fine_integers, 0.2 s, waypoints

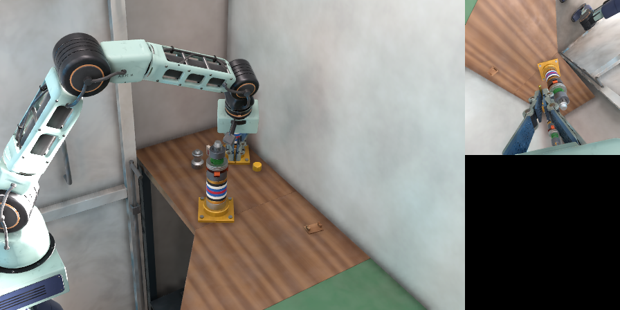R 585 -21 254, 17 30 -94, -87 50 0, 4. Base. Camera -77 -1026 1092, 45 69 -57, 85 -52 4
58464,-2101,25363,-14160,24460,2477,447,0,0,0

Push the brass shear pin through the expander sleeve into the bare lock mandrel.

57075,-939,24863,-14156,24462,2474,13,9,1,0
